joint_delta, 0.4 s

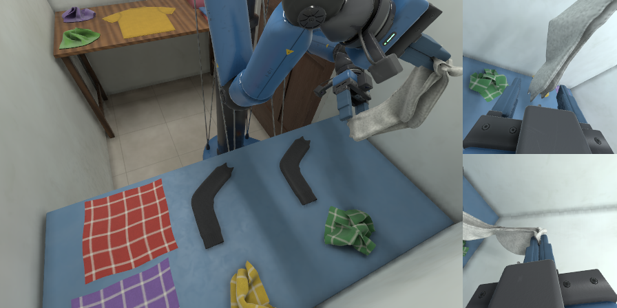R joints 11 20 133 60 -98 -114, 528 -110 1266, 54 77 -35, 20 28 94, 5. L joints -30 -14 123 -160 36 -166, 466 -60 1054, 72 -65 -26, -46 -71 53, 65. Torso joints 739. Base. Camera 612 -556 1444, -48 37 -79, 58 81 2

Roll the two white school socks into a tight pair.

R500499500501501499495 L493527465492491507495 B500500500
